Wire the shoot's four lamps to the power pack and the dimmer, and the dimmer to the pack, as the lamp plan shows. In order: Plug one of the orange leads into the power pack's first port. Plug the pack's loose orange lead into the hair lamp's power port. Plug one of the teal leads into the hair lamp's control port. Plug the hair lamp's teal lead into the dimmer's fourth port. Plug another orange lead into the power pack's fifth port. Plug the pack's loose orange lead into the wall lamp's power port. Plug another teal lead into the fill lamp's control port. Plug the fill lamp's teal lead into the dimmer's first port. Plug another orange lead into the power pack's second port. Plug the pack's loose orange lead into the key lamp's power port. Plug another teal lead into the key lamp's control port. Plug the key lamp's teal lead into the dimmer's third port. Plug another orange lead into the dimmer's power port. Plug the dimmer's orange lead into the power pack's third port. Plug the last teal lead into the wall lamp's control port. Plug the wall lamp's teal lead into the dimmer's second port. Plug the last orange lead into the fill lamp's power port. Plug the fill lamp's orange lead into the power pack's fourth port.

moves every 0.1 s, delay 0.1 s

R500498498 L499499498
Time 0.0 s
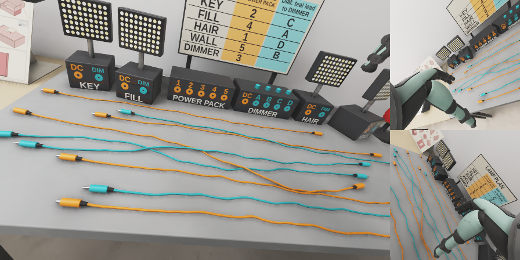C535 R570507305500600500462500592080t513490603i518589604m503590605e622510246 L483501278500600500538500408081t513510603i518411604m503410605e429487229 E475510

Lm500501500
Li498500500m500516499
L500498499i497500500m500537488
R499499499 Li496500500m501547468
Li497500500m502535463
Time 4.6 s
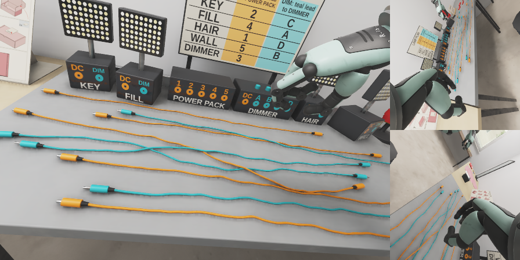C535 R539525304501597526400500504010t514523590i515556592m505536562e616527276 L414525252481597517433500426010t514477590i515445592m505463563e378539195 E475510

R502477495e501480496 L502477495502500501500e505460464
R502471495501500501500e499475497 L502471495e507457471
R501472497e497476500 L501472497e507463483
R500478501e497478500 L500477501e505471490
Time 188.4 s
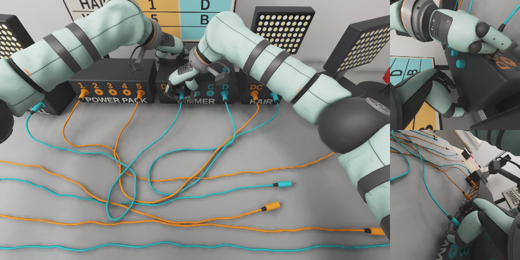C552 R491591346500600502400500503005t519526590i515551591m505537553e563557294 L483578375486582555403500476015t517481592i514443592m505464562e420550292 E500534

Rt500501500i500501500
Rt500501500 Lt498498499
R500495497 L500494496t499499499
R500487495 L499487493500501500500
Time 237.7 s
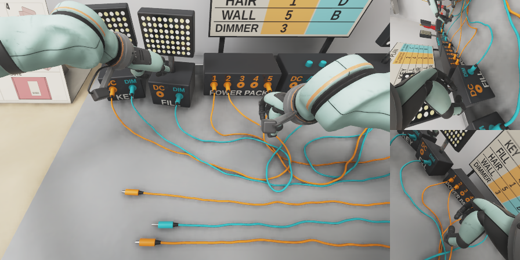C552 R540582316500600500492500600010t514523591i514556592m505537562e614542271 L473572348485582556403500475008t515475591i515446591m506463562e397530279 E500534

B489431499
B489430499
B489430499
B490431500
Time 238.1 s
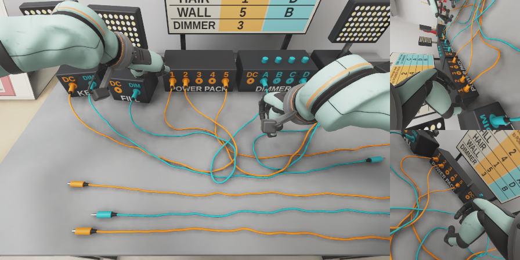C552 R539582316500600500492500600010t514523591i514556592m505537562e614542271 L473572348485582556403500475008t515475591i515446591m506463562e396530279 E500534

B490433500
B490435499
R499498499 B490439499
B491443499
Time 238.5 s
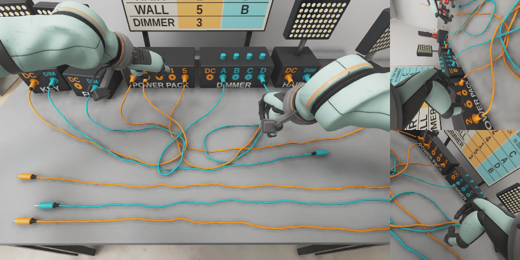C552 R539582316500600500492500600010t514523591i514556592m505537562e613542271 L473572348485582556403500475008t515475591i515446591m506463562e396530279 E500534

B492447499
B493451499
B493457500
B494463500
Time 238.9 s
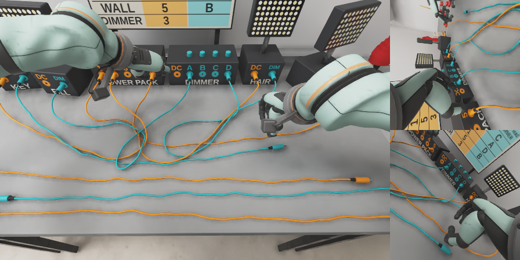C552 R539582316500600500492500600010t514523591i514556592m505537562e613542271 L473572348485582556403500475008t515475591i515446591m506463562e396530279 E500534

B495469499
B496476500
B497483500
B499490500
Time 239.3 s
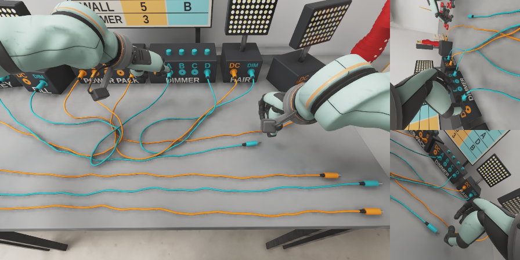C552 R539582316500600500492500600010t514523591i514556592m505537562e613542272 L473572348485582556403500475008t515475591i515446591m506463562e395530279 E500534

hold
hold
hold
hold
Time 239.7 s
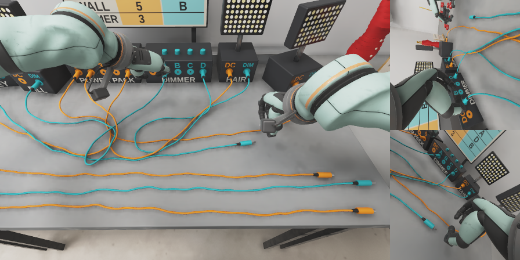C552 R539582316500600500492500600010t514523591i514556592m505537562e613542271 L473572348485582556403500475008t515475591i515446591m506463562e396530278 E500534

hold
hold
hold
hold
